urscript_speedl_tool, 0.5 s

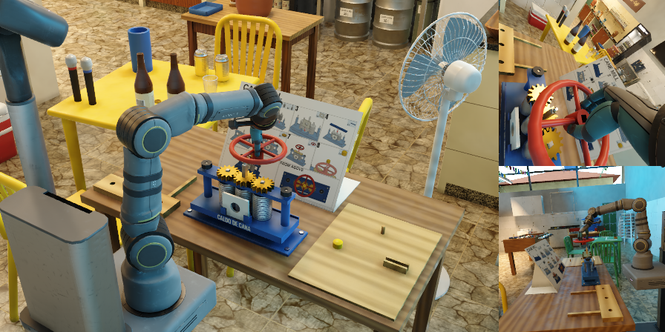R 17 746 1300, 1 100 -1, -6 1 100, 23, tips 14 21 104, 18 56 105, 3 57 105. Base. Camera 985, 0 52 85, 100 0 0

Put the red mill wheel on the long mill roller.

speedl(in_tool([0.037, 0.012, 0.010, -0.01, -0.01, -0.17]), a=5)
rq_move(229)
set_thumb([-0.004, 0.000, 0.000])
set_index([0.000, 0.000, 0.000])
set_middle([-0.001, -0.002, -0.002])
set_base([0.000, 0.000, 0.000])
